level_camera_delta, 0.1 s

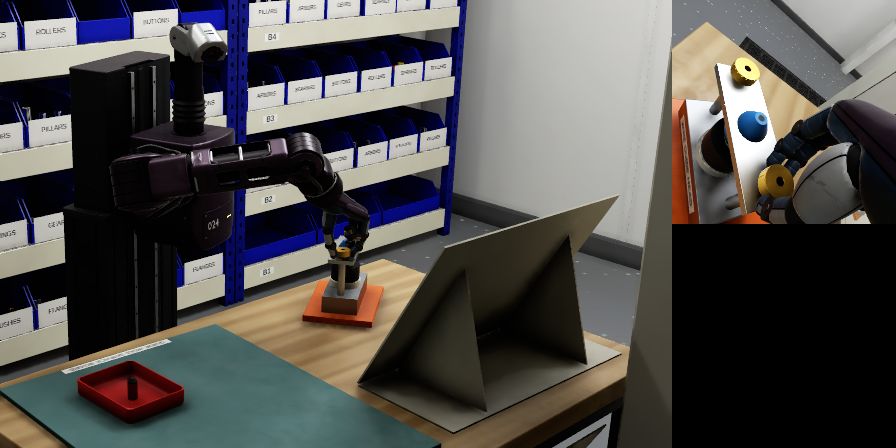R 36 634 1785, 0 100 0, 81 0 58, 20, tips 12 22 104, 20 55 105, 5 55 105, -8 34 55, -18 33 49. Base. Camera 759, 1 31 95, 100 -4 0

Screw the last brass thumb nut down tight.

R500499500500555500485t502512497i498493498m500493497r500500498l501500498 B500500500
